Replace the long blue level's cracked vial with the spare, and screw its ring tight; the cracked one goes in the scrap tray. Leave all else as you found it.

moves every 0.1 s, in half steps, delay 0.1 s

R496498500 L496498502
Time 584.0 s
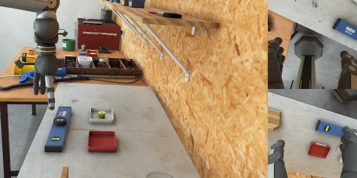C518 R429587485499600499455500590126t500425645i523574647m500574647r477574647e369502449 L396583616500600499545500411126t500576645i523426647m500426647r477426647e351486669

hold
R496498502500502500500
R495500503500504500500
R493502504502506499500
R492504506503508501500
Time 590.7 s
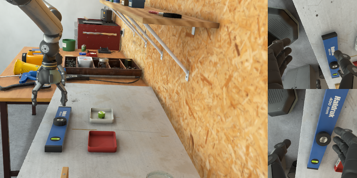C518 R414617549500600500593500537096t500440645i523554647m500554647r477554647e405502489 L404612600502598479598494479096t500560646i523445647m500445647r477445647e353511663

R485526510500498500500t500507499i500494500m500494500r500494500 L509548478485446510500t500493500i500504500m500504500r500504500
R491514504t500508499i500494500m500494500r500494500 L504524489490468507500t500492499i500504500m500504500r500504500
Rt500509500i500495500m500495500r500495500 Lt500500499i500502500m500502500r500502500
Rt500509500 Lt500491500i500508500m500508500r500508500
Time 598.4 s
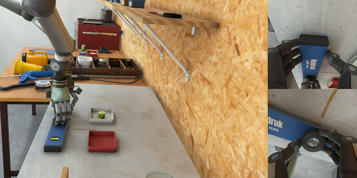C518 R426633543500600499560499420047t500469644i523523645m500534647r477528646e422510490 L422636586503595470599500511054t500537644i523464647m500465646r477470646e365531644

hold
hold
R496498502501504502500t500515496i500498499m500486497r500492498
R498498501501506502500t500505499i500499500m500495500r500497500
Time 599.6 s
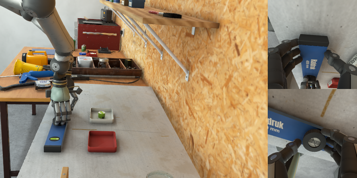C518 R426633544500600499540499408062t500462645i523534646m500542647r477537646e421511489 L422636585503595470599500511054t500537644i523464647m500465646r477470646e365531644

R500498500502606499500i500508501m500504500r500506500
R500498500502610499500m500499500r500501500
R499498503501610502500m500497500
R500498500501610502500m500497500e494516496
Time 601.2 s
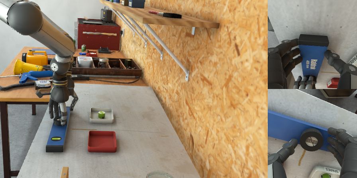C518 R427633543500600500468500595068t500457645i523542647m500542647r477542646e414524480 L422636586503595470599500512054t500537644i523464647m500465646r477470646e365531644

R494498501501610502500
R496498500501608502500e496510500
R496498500500608500500
R496498502500608500500
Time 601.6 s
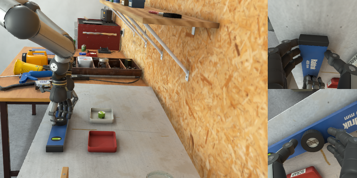C518 R426633543500600500538500592068t500457645i523542647m500542647r477542646e412526479 L422636586503595470599500512054t500537644i523464647m500465646r477470646e365531644

R496498502501608502500
R496498502501602502500
R496498502500564500500
R496498502500524500500
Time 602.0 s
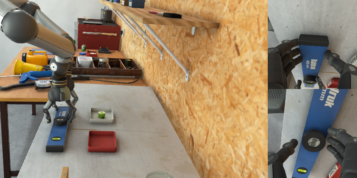C518 R426633543500600500592500540068t500457645i523542647m500542647r477542646e410530479 L422636586503595470599500512054t500537644i523464647m500465646r477470646e365531644

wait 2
Rt500502500i500498500m500498500r500498500
Rt500505500i500495500m500495500r500495500
R498498501t500509500i500492500m500492500r500491500
Rt500511500i500490500m500490500r500489500
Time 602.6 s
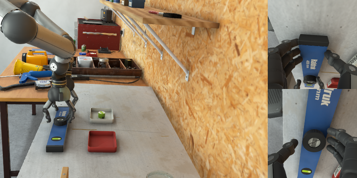C518 R426633543500600500593500538065t500458645i523540647m500541647r477540646e410530479 L422636586503595470599500512054t500537644i523464647m500465646r477470646e365531644

Rt500502500i500499500m500499500r500499500
Rt500503500i500499500m500499500r500501500
Rt500506498i500498499m500497499r500499499
Rt500514497i500492499m500491499r500492499
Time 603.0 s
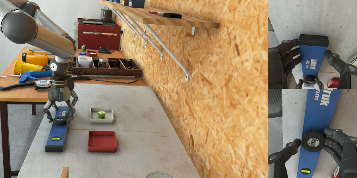C518 R426633543500600500593500538053t500465645i523535647m500536647r477535647e410530479 L422636585503595470599500511054t500537644i523464647m500465646r477470646e365531644

hold
Rt500511498i500494499m500489498r500493499
R498498501499492498500t500511498i500495499m500487498r500494499e507492505
R501498502499454498500m500486498
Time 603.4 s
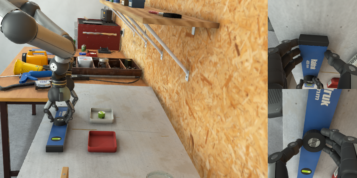C518 R426633543500600500592500538048t500470644i523527646m500536647r477530646e410530479 L422636585503595470599500511054t500537644i523464647m500465646r477470646e365531644

R501498502500412500500i500498500m500487498
R501498502500392500500t500510498
R501498502499390498500t500510498m500489498r500496500
R501498502499388498500t500509499i500501501r500497500
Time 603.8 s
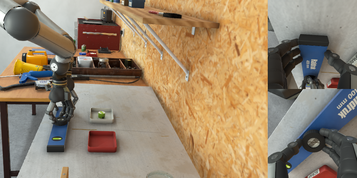C518 R426633543500600500551500586048t500469644i523525645m500535647r477529646e412527479 L422636586503595470599500512054t500537644i523464647m500465646r477470646e365531644

R499498503500388500500m500490499e510484506
R499498503502388499500t500508499r500498500
R500498504501390497500i500501500m500491499
R498498505501388497500t500508499m500492499r500499500
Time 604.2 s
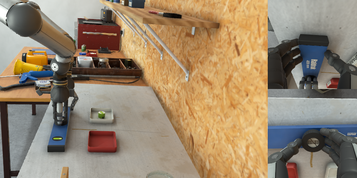C518 R427633543500600500471500596048t500468645i523526646m500534647r477528646e413524480 L422636586503595470599500512054t500537644i523464647m500465646r477471646e365531644

R498498505500386500500t500507499i500501500m500493499e512484512
R496498506500388500500r500500499
R496498506500388500500i500501500m500494499
R496498506500388500500t500507498
